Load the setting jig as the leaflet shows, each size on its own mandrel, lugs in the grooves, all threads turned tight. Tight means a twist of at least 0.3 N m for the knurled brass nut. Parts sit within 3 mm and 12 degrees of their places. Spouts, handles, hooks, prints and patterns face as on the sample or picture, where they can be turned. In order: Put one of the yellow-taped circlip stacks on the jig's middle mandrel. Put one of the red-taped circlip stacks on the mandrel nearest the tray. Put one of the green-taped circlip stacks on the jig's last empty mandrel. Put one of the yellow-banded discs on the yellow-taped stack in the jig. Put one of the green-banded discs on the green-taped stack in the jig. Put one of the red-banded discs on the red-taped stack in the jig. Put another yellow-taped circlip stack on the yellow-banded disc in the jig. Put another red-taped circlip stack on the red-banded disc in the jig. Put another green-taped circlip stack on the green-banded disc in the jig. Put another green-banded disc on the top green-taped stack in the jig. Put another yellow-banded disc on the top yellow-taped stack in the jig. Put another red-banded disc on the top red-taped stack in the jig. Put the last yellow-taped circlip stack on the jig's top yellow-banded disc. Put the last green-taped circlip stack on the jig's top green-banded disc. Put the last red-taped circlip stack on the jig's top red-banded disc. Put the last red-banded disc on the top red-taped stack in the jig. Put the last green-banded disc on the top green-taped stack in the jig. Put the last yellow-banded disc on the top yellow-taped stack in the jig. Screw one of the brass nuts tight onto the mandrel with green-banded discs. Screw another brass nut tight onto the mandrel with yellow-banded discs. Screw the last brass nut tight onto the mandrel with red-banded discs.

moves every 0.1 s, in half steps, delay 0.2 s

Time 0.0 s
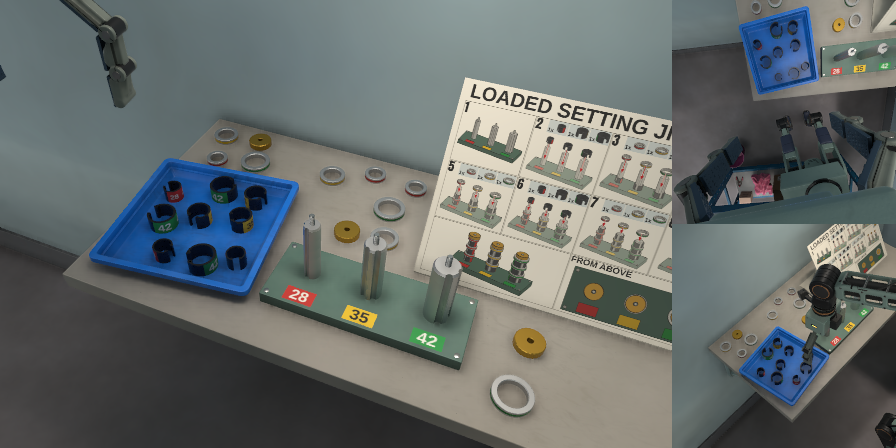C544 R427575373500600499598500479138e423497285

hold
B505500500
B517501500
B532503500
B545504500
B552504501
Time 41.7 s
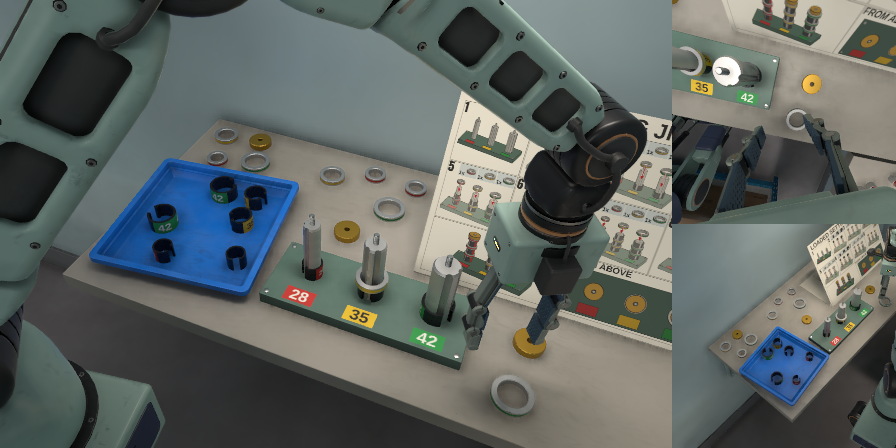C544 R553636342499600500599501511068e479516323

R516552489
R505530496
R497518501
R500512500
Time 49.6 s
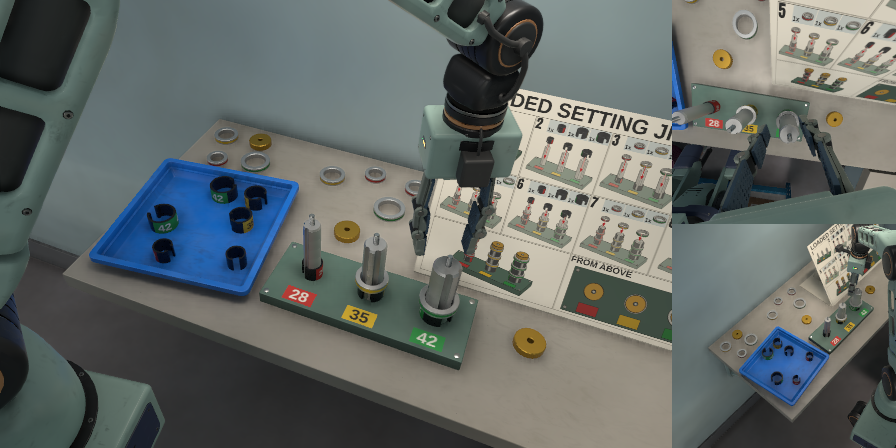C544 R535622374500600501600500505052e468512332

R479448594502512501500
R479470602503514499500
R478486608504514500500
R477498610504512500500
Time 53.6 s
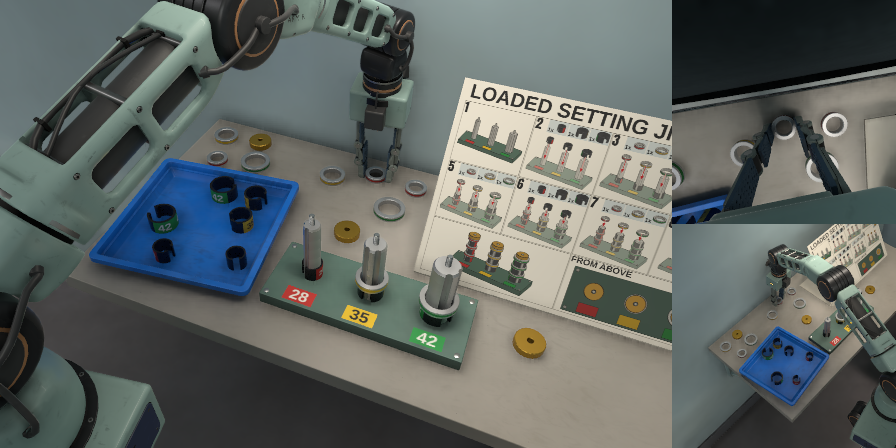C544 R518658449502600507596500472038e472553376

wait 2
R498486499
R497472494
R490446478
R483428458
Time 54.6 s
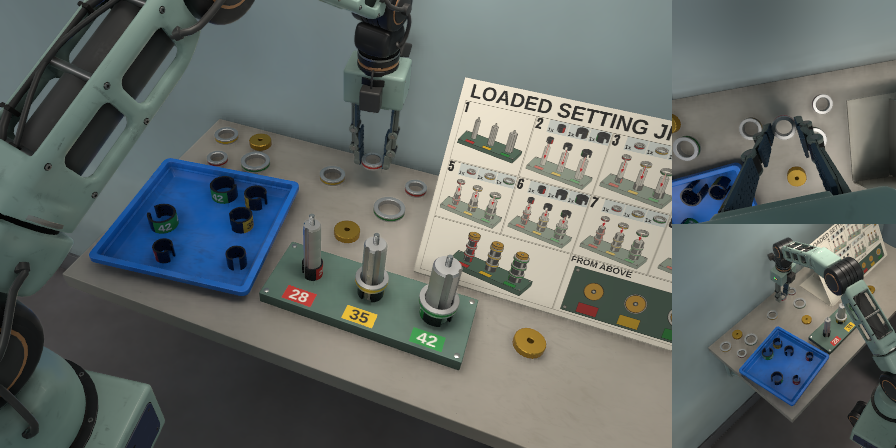C544 R515643441503600508596500472038e467537368

R466430420
R466440415
R462456408
R458472401
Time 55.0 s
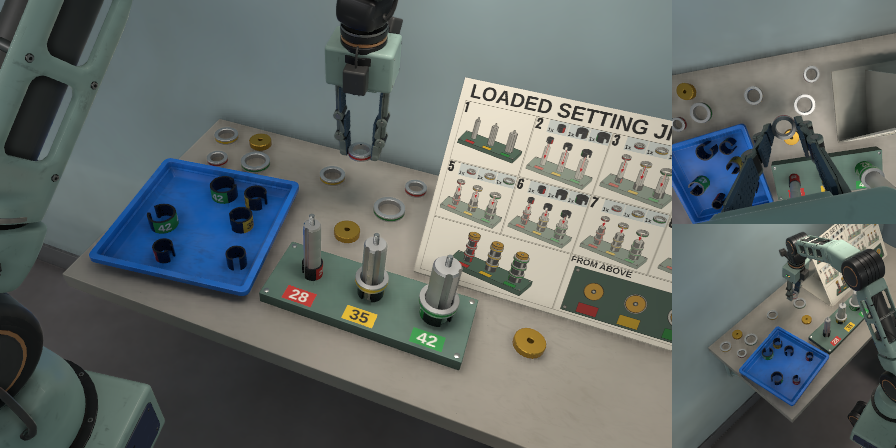C544 R508626424503600508596500472038e459518354

R458488398
R458496398
R460500407
R466502420
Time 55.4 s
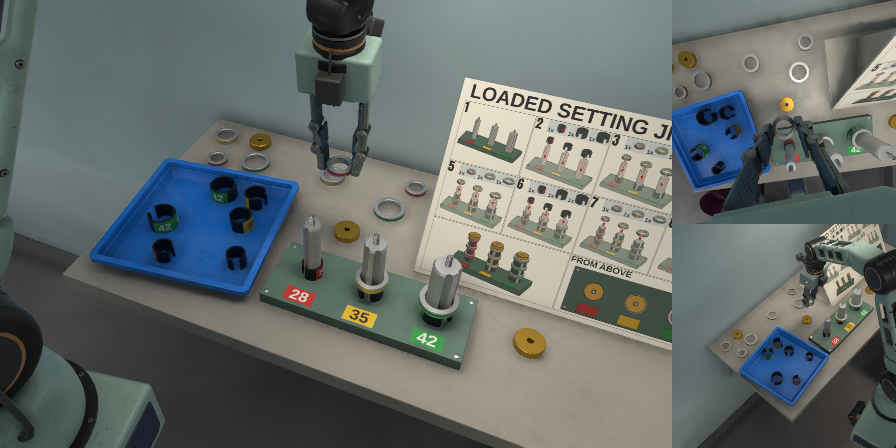C544 R499619404503600508596500472038e449506337

R477504440
R486506464
R493514484
R498522496
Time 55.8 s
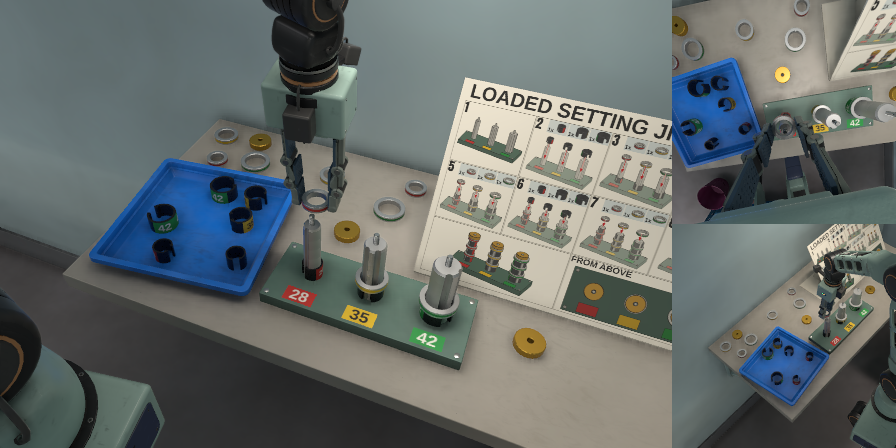C544 R492619386503600508596500472038e442500325

R500520500
R500516500
R500508500
R500506500
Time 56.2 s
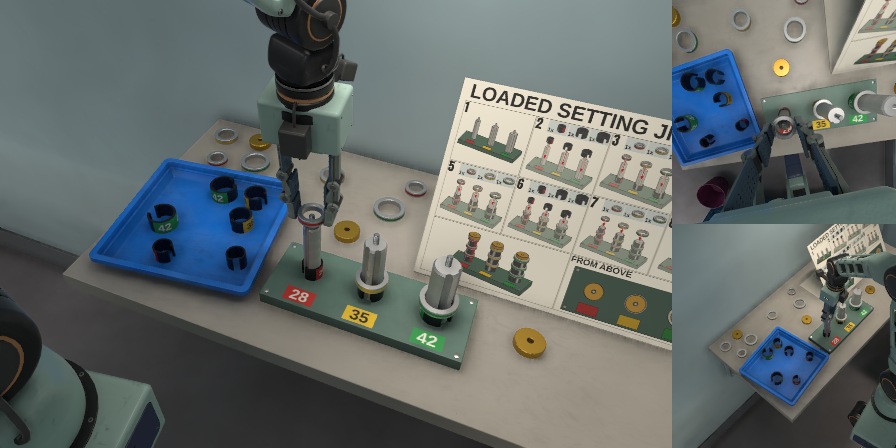C544 R491623384502600507596500472038e442500326

hold
hold
hold
R500502500
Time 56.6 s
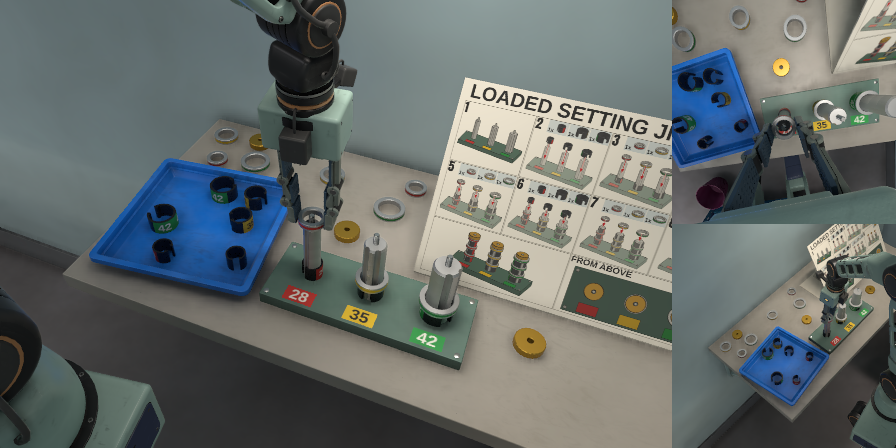C544 R491625384502600507596500472038e443501327

R500506500
R498512499
R500516500
R500526500
R500538500
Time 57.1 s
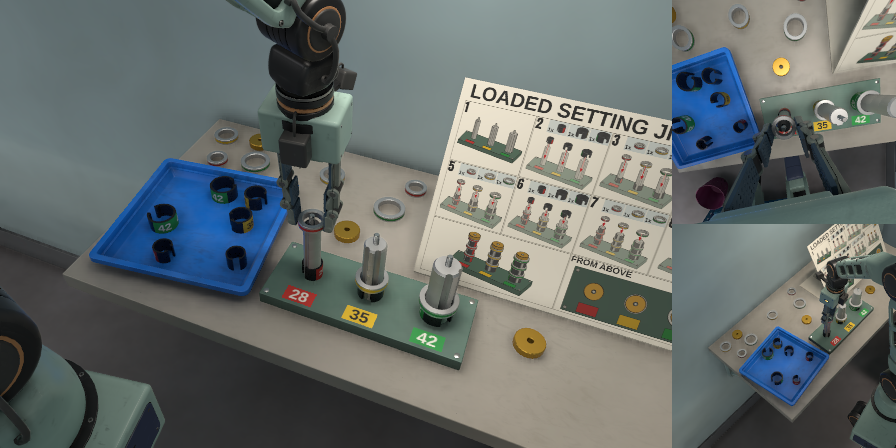C544 R491626384502600507596500472038e443501327

R500552500
R500560500
R500558500
R500546500
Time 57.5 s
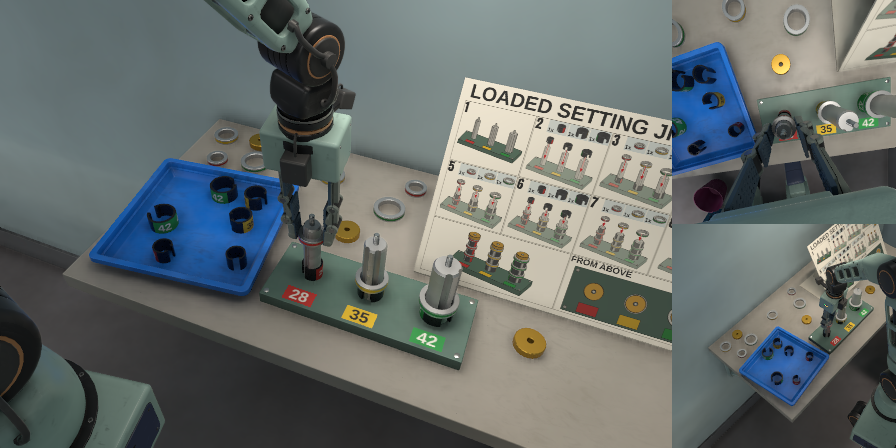C544 R491634384502600507596500472038e447503331

R500530500
R500518500500502500511
hold
hold
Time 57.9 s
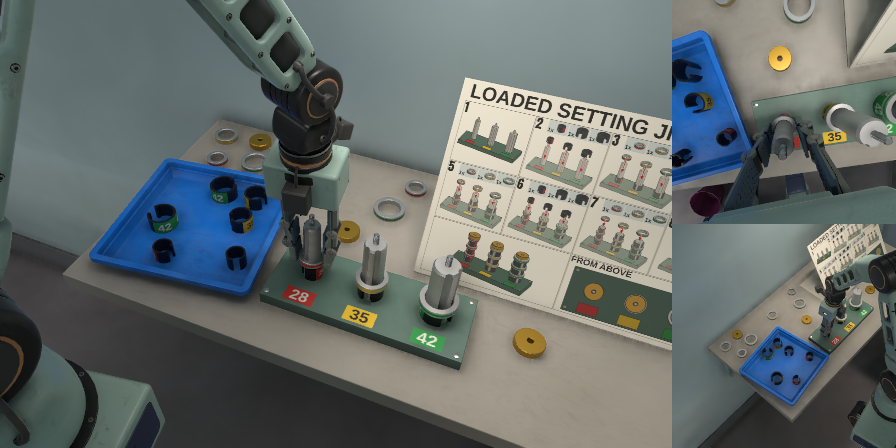C544 R491645384502600507596500472038e452506337

hold
hold
hold
R500490500
R500474500
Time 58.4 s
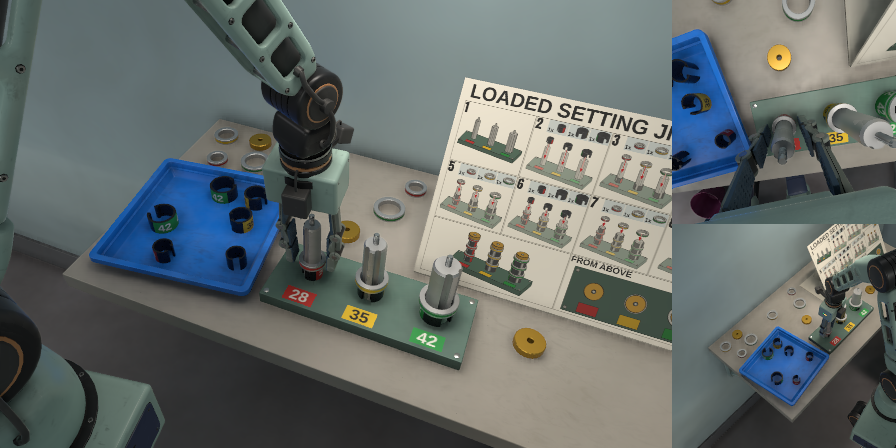C544 R491646384502600507596500472049e452507338

R500450500
R498430499
R498416499
R499414502500500500503
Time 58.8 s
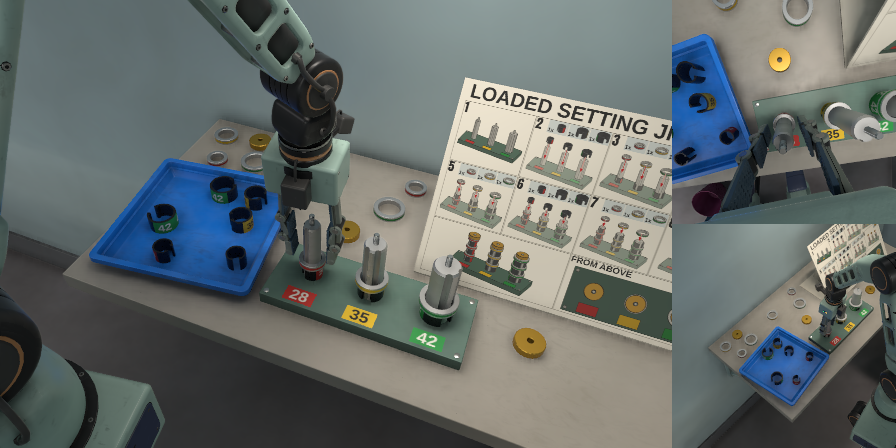C544 R491642384502600507596500472049e449504334

R493430508500502500500
R484450516499506502500
R466474531496512502500
R450492549496518502500
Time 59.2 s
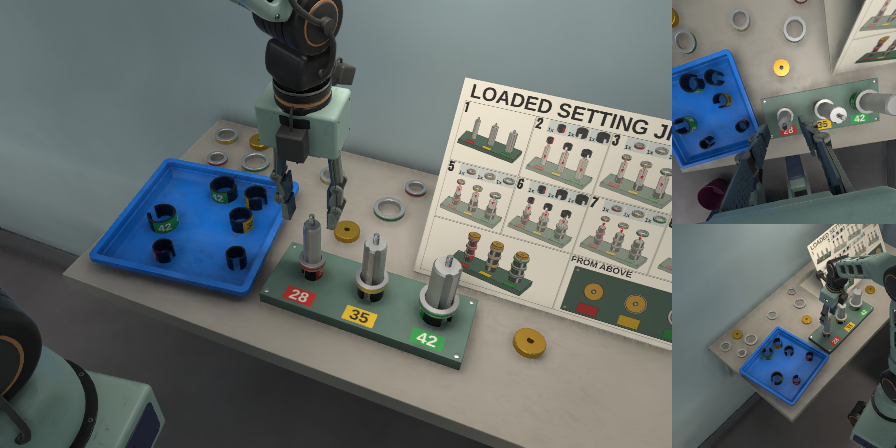C544 R491622384503600508596500471052e441500325

R437510560496524502500
R431524566496528502500
R431538566496526502500
R434552565496526502500
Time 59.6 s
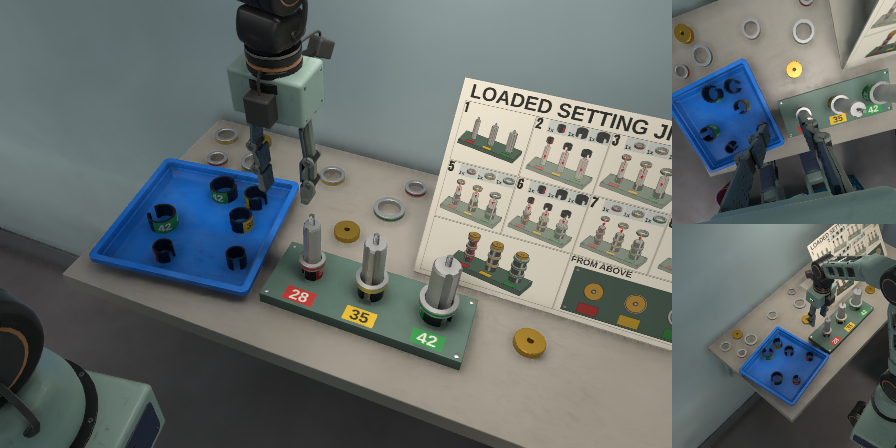C544 R480620394502600505591500458052e439500328

R441564556498524503500
R450572549498520503500
R463572536499514502500
R476564525502510501500
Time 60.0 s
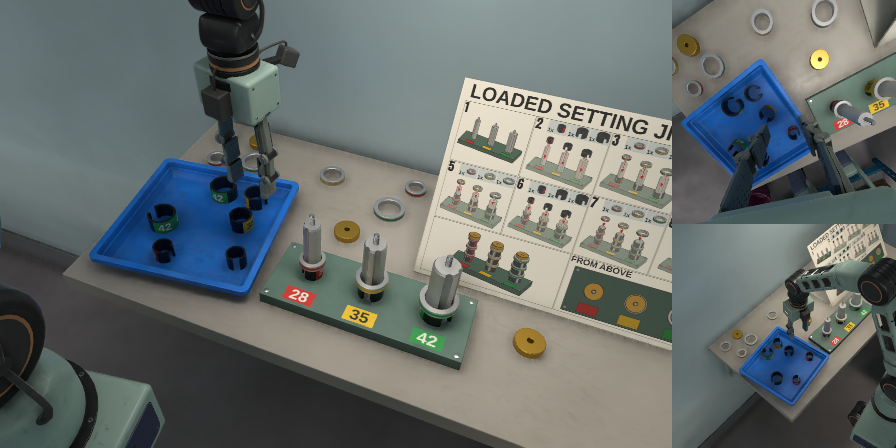C544 R466631407501600501581499442052e440505342

R488546512
R496528502
R501516498
R501510498500500500500
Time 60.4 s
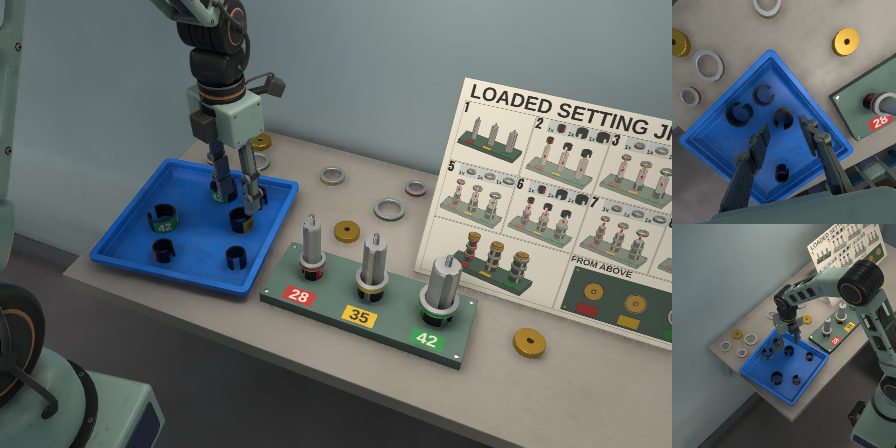C544 R460643413500600500576499435052e440511354

R500504500
hold
hold
R500512500
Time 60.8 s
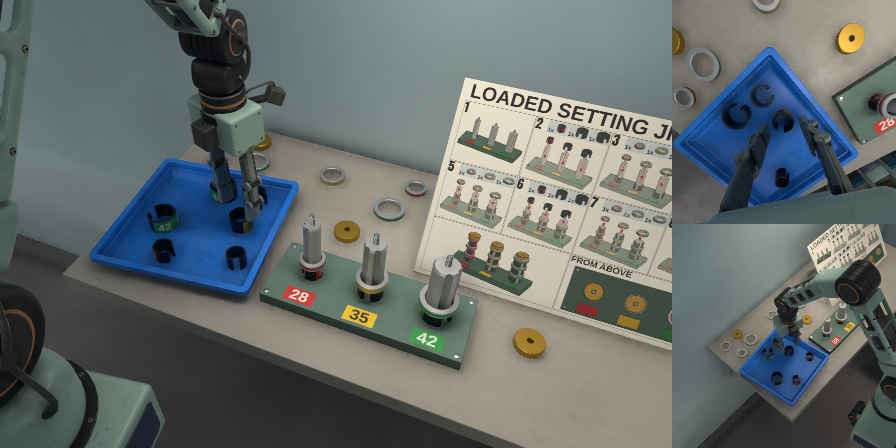C544 R460647413500600500576500435052e441512355

R499524502
R499530502
R502530501
R501524498
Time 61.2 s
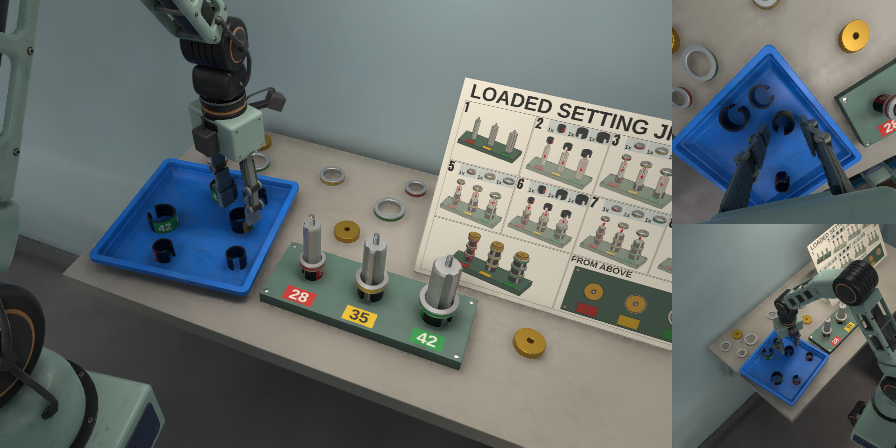C544 R460649413500600500576500435052e441514356

R500514500
hold
R500502500
R500500500500500500460
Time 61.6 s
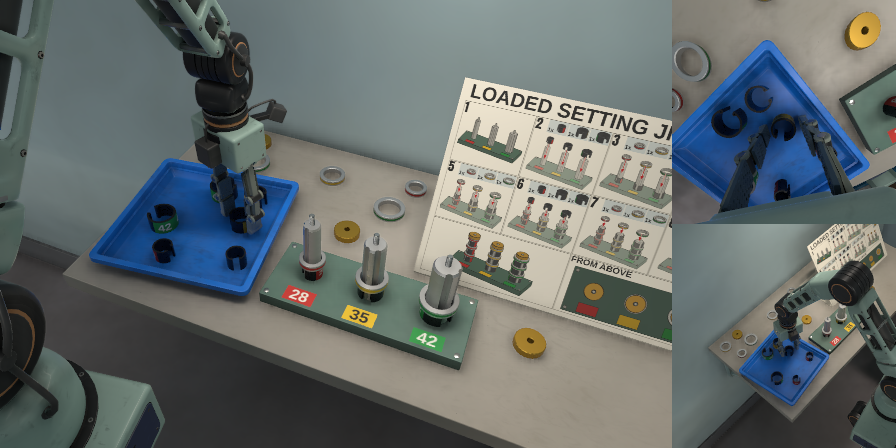C544 R460654413500600500576500435052e442516359

R500500500500500500460
R500500500500500500460
R500500500500500500460
R500500500500500500490
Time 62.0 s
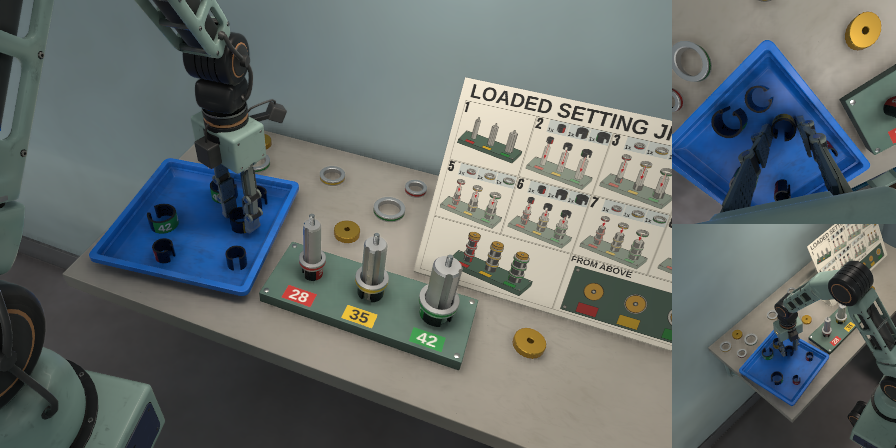C544 R460655413500600500576500435043e442516360

R500500500500500500490
R500500500500500500490
hold
hold
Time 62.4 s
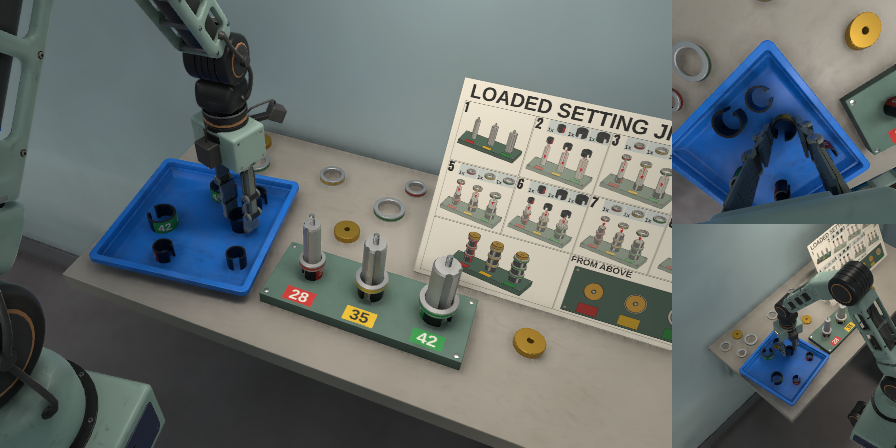C544 R460655413500600500576500435038e442516360

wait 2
R500488500
R504472498500498500500
R516446489500492500500
R529426478500486500500
R544416468499480502500
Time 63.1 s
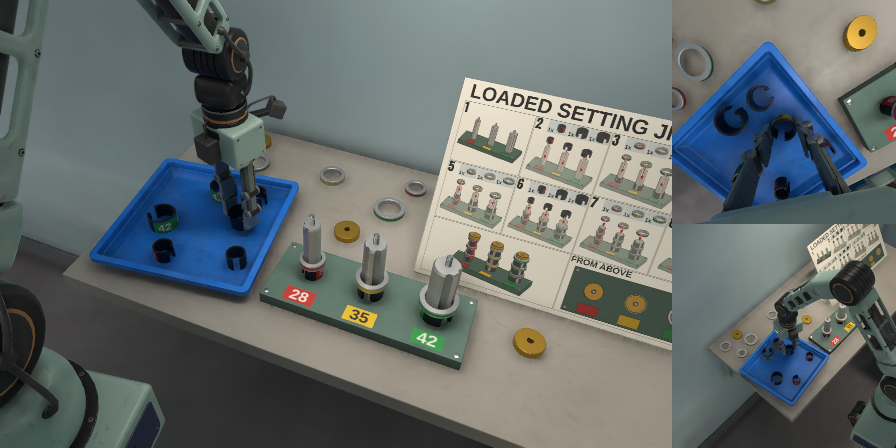C544 R460652413500600500577500436038e442515358

R554418460499474502500
R563418456498470499500
R565422453498468499500
R571430451498466499500
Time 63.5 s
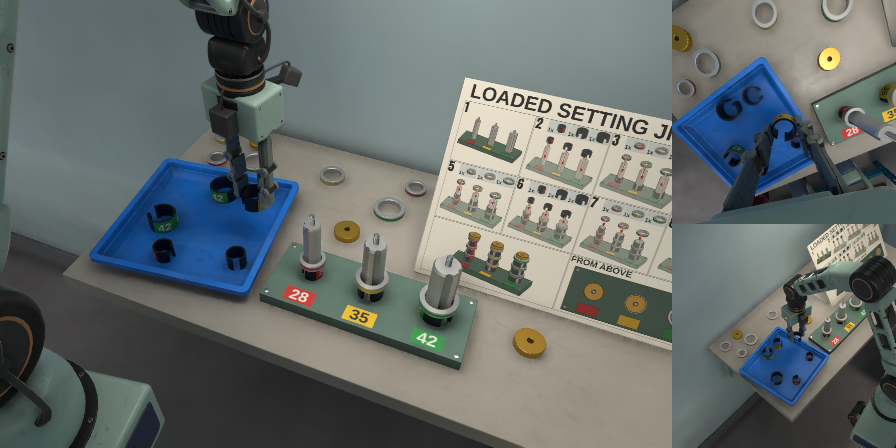C544 R469635407500600500585501448038e443507344

R574444449498464499500
R577462444498462499500
R577480444498462499500
R578492446498462499500
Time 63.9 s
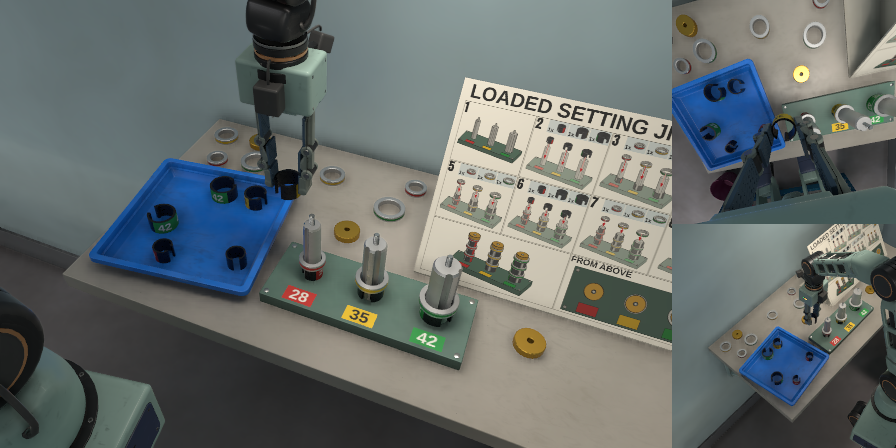C544 R485619396500600500596500471038e444502333

R578498446498464499500
R575500447498464499500
R568500452498466499500
R549504464499476497500
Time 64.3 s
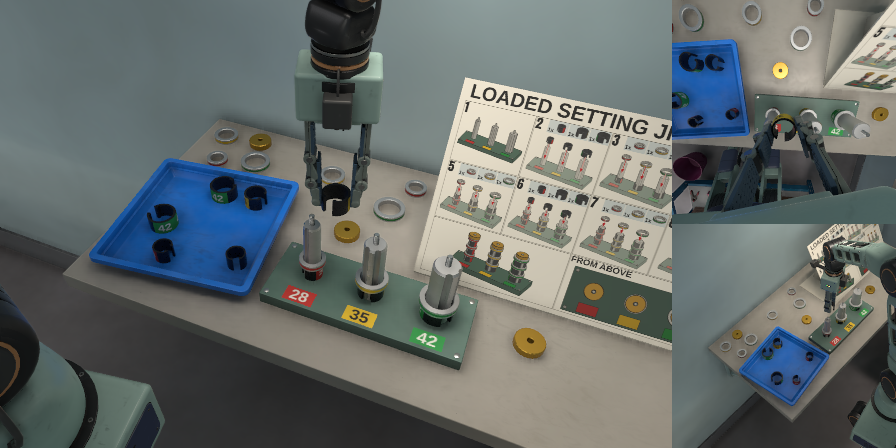C544 R502617384500600500600500499038e448502329

R529510478501486498500
R514518492500492500500
R505524499
R500520500
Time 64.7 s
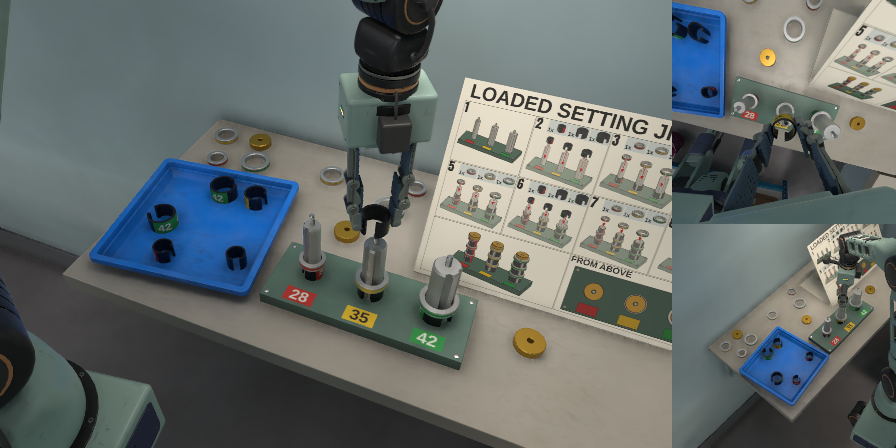C544 R513618376500600500598500518038e453503328

R498514499
R500508500
R499506502
hold
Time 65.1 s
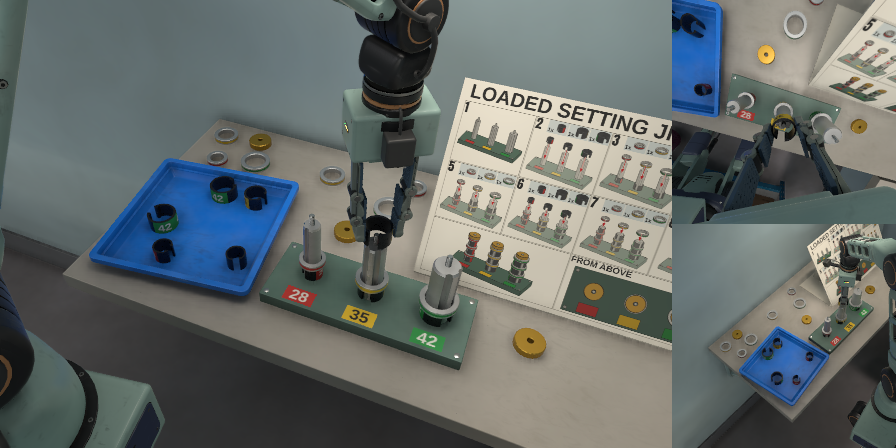C544 R513622376500600500598500519038e455505329

hold
hold
R500502500
R500508500
R500514500
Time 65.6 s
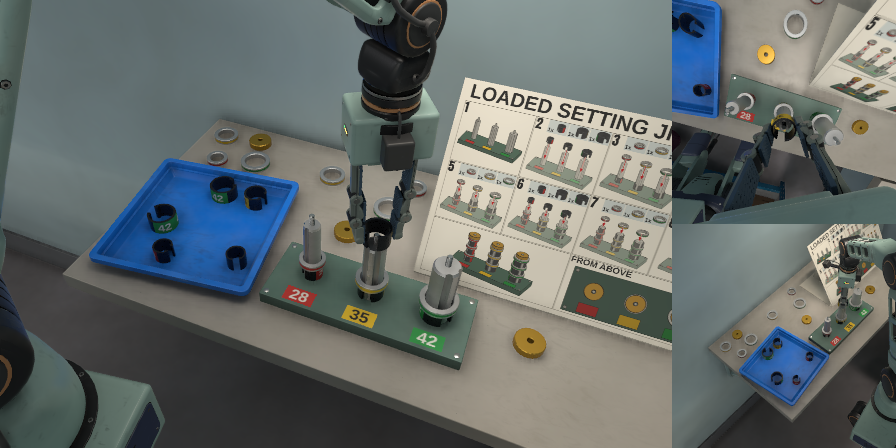C544 R513623376500600500598500519038e455505329

R500520500
R500536500e519508504
R500552500
R501560498
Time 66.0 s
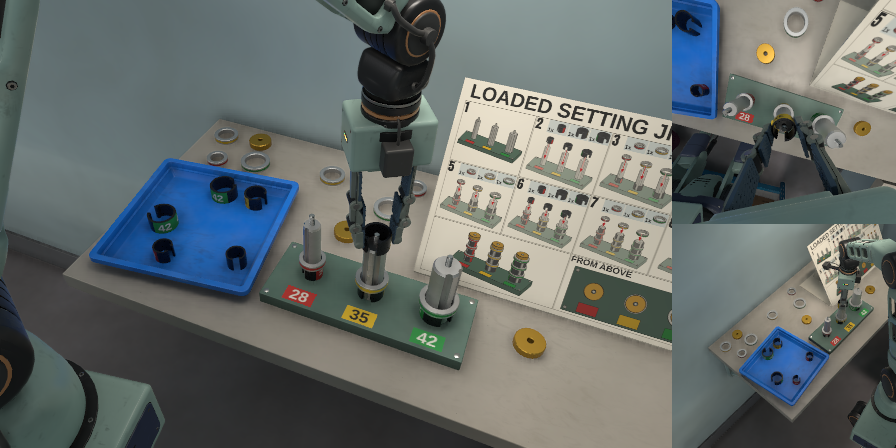C544 R513626376500600500598500519038e456505330

R500558500
R500542500
R500524500501500498510
hold
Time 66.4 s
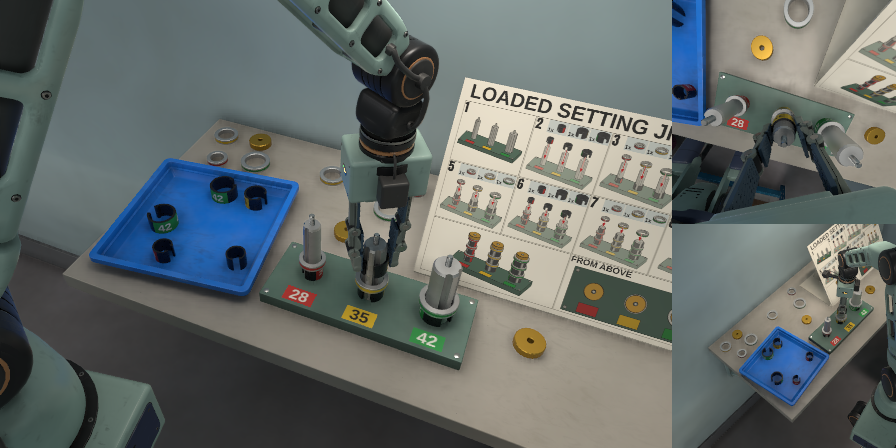C544 R513638376499600500598501519038e462509333

R500502500
hold
R500500500
hold
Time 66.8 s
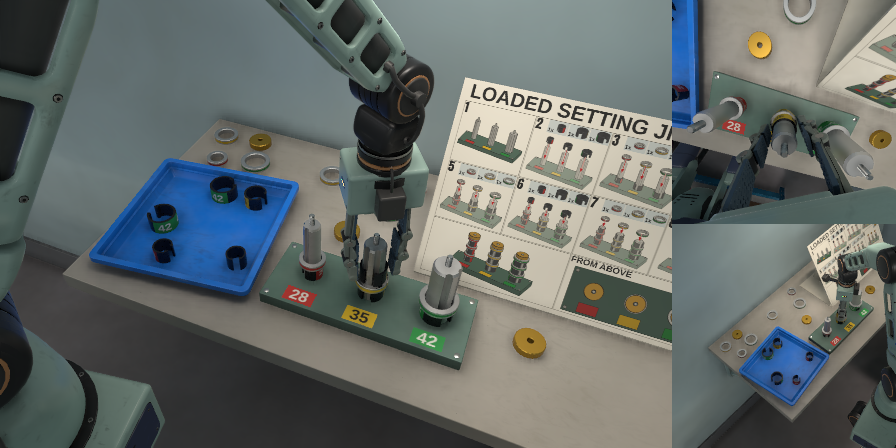C544 R513641376500600500598500519048e464510334

hold
R500488500
R500470500
R500444500
R497424501
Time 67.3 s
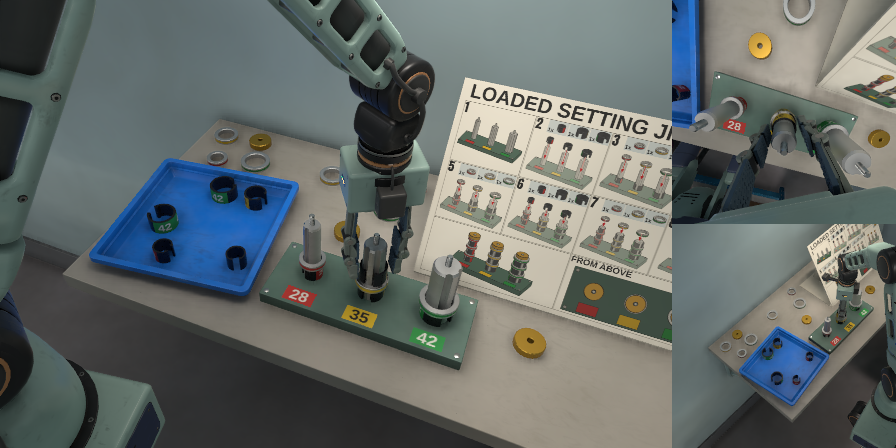C544 R513640376500600500598500519048e463510334

R493422500499498502500
R486428504499494502496
R468454511500486500500
R448476518500476500500
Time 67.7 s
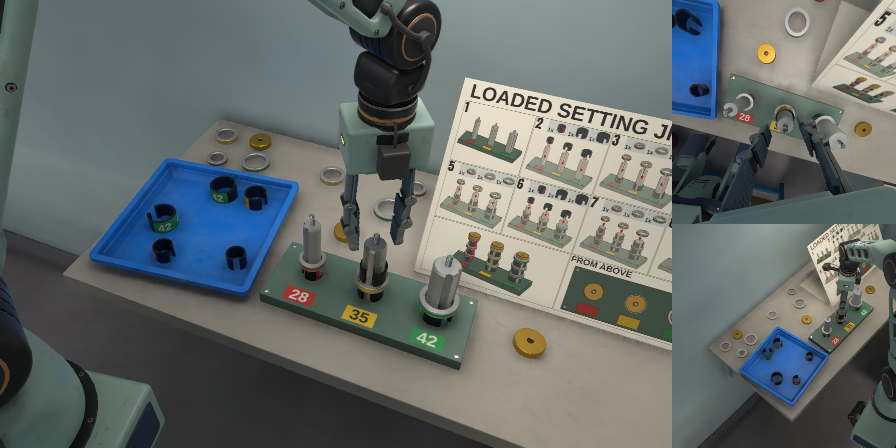C544 R513626376500600500598500520048e456505329

R431492522497468501500
R423498524498464499500
R418502526500462500500
R416502525499462502500
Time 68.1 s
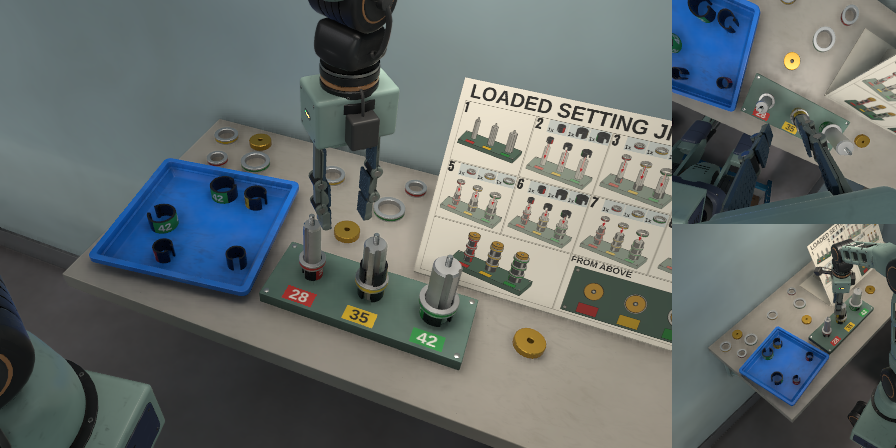C544 R500619380500600500592500539044e449502326

R419506524499462502500
R420512525500462500500
R418526526502462501500
R420544525501464503500
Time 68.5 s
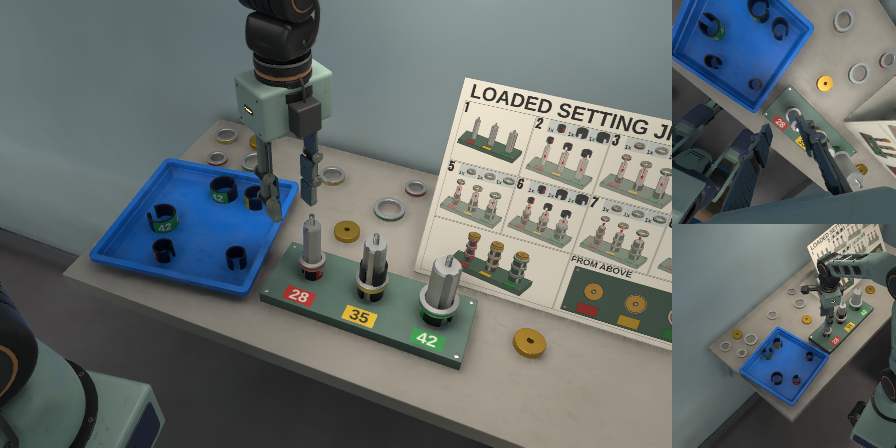C544 R482620385501600500577500564044e442500324

R427566525499466502500
R439580520500472500500
R460580513502482501500
R477572507502490501500
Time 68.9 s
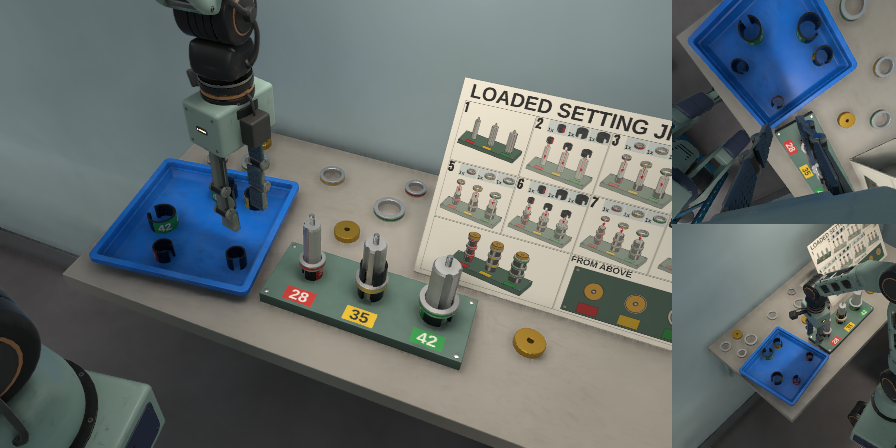C544 R466631390501600499557500582044e441501328

R492552502
R497532501500498500500
R500516500
R500510500
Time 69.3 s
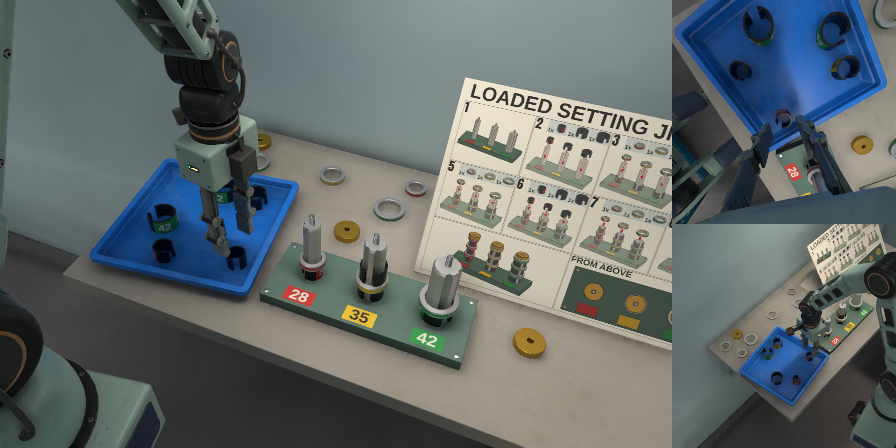C544 R461644392500600500552500586044e446505338

hold
hold
hold
R500512500
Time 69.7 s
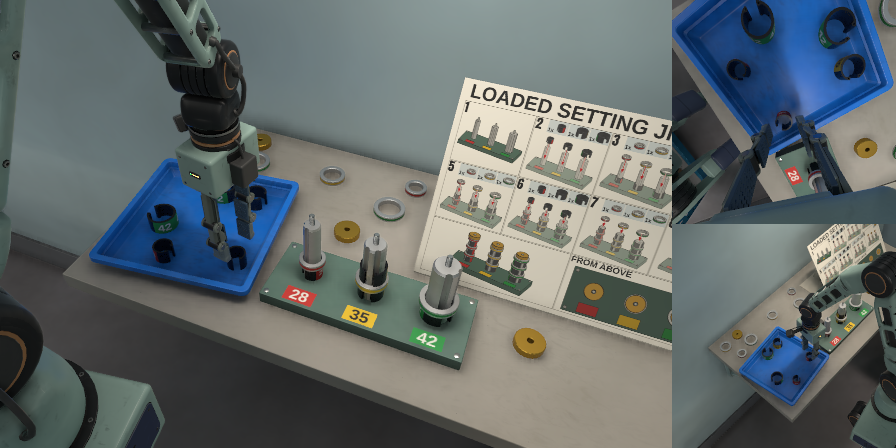C544 R461647392500600500551500586044e447506340

R500524500
R500530500
R500530500
R502522501
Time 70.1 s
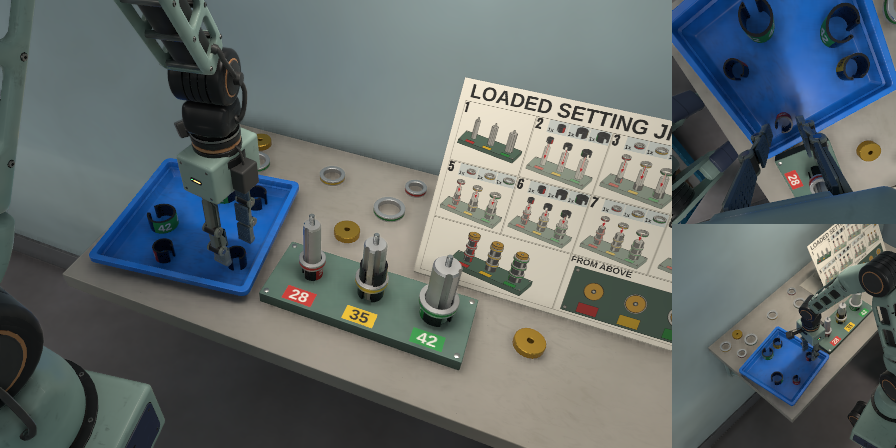C544 R461650392500600500551500586044e448507342

R500514500
R500506500
hold
hold
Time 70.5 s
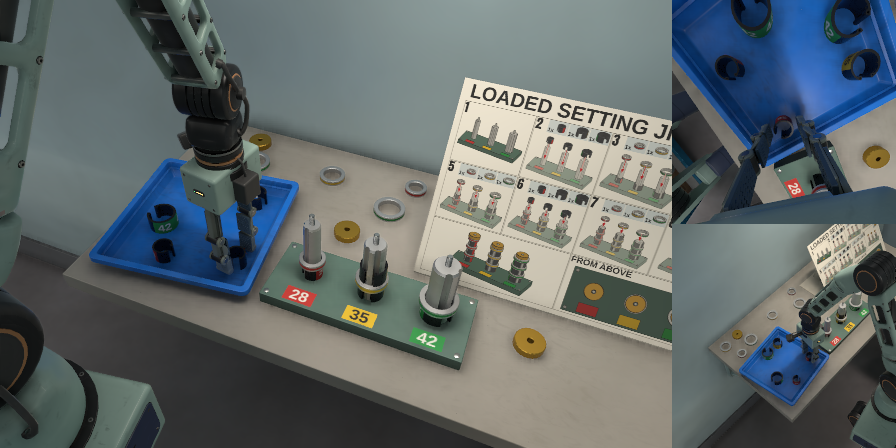C544 R461654392500600500551500586044e450509345

R500500500500500500460
R500500500500500500460
R500500500500500500460
R500500500500500500468
hold
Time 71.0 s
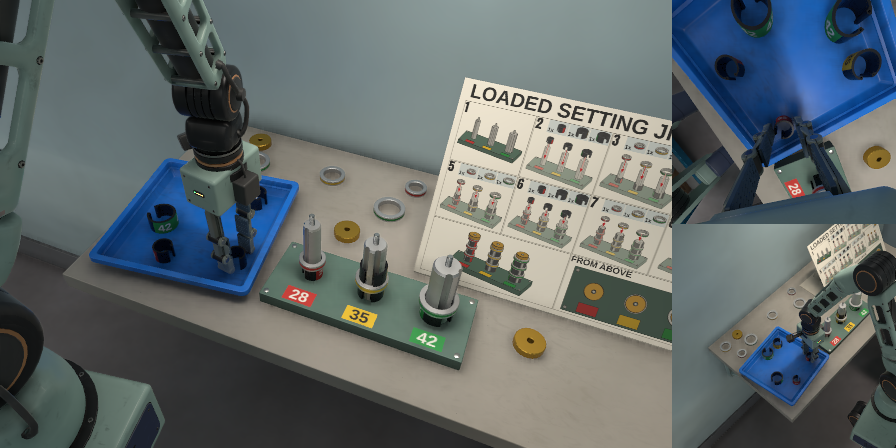C544 R461654392500600500551500586032e450509346

hold
hold
hold
R500488500500502500500
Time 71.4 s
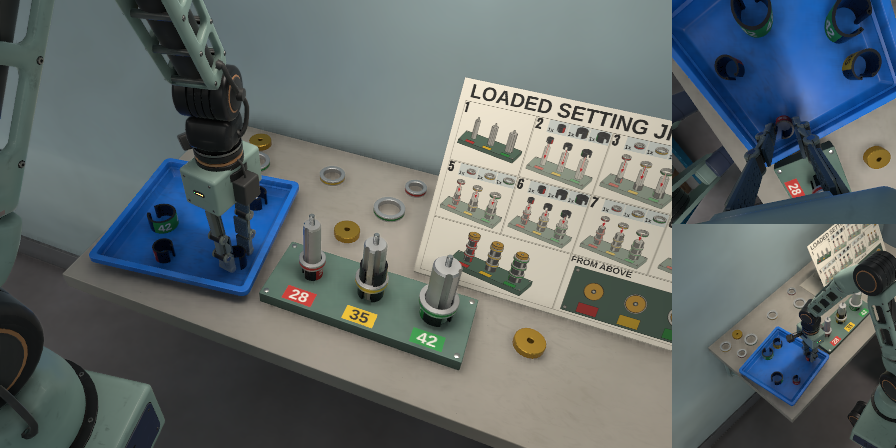C544 R461654392500600500551500586031e450509346

R503470499500506500500
R515444495500518500500
R527424493500532500500
R540410491501548503500
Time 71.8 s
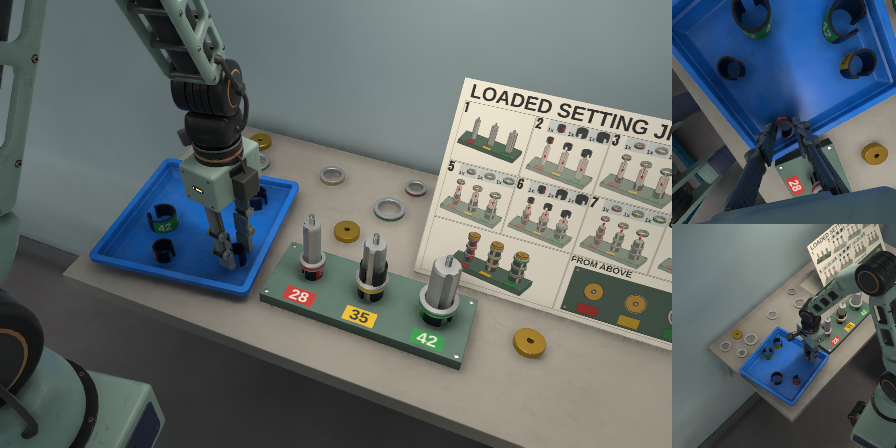C544 R461651392500600500553500585031e449508343

R549406487501560503500
R555408486500568500500
R558414485498572499500
R562430485500574500500
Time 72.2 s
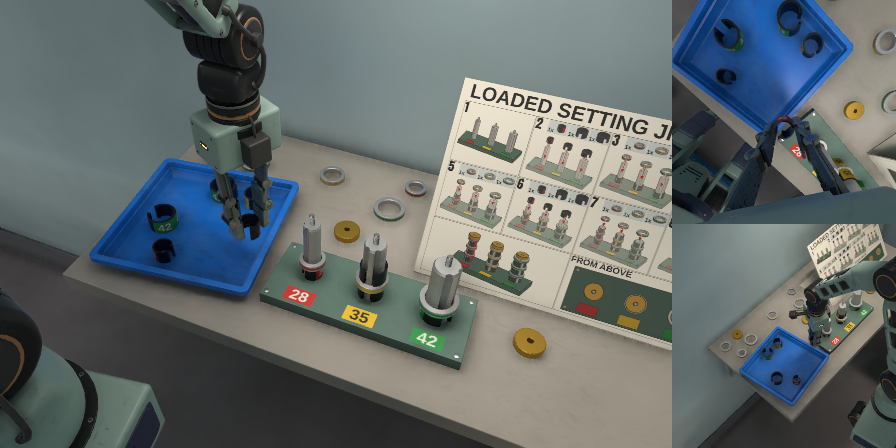C544 R468635390500600500574500567031e443502331

R563452484500574500500
R559474486500572500500
R552492487500564500500
R538506490500544500500
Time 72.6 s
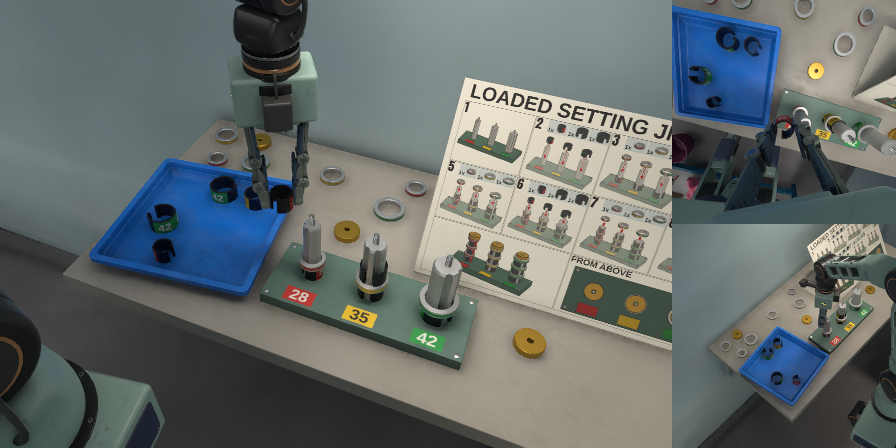C544 R482617386500600500599500511031e440500325

R524512495500526500500
R510520499498512499500
R503524499
R498520499501500498500
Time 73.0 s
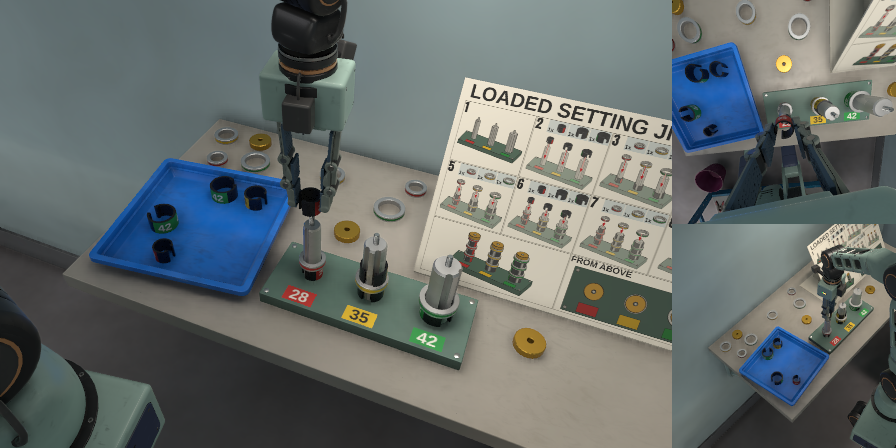C544 R491618384499600500597501476031e443501326

R498514499
R500508500500500500500
R502506501
hold
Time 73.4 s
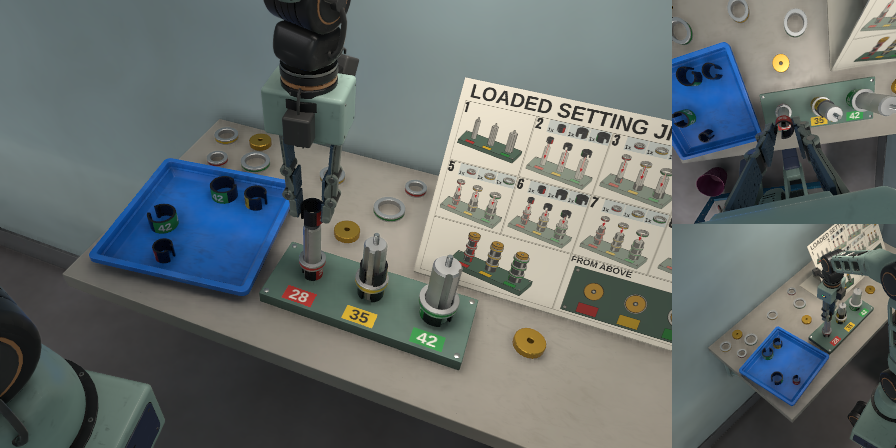C544 R491622384500600500597500474031e444501328

hold
hold
R498504499
R498508499
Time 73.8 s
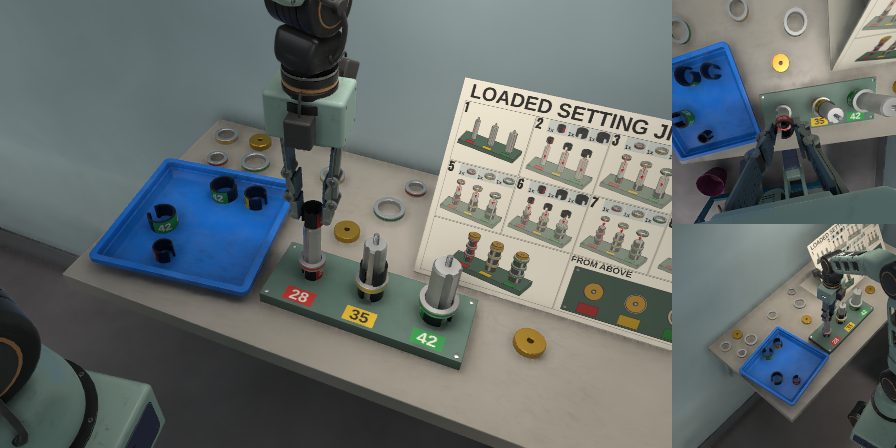C544 R492623384500600500597500474031e445501329

R500514500
R500520500
R500536500
R500552500
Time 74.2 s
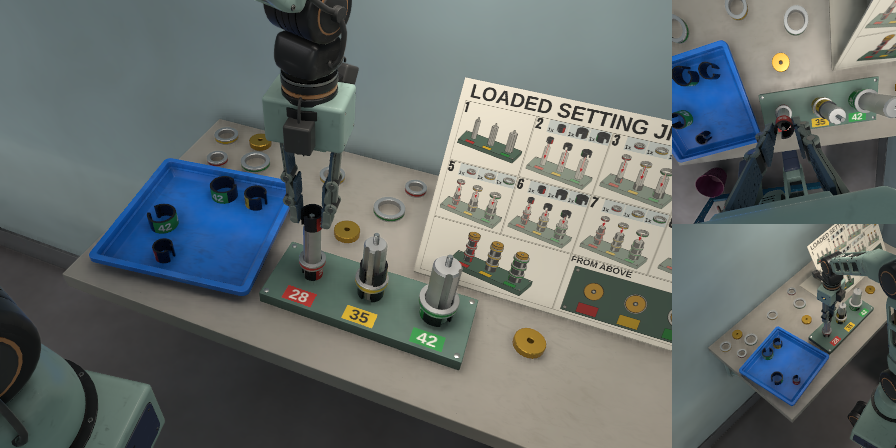C544 R491625384500600500597500474031e445502329

R500560500
R500558500
R500544500
R502526501500500500510
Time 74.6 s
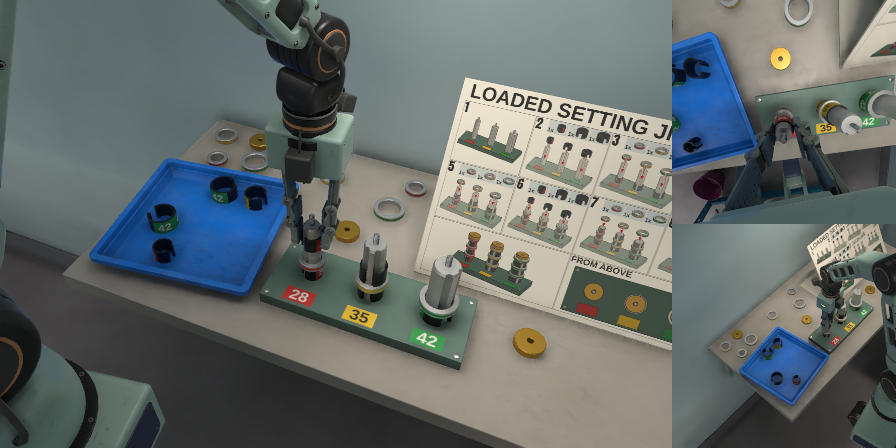C544 R491636384500600500597500474031e450504334

R500510500
hold
hold
hold
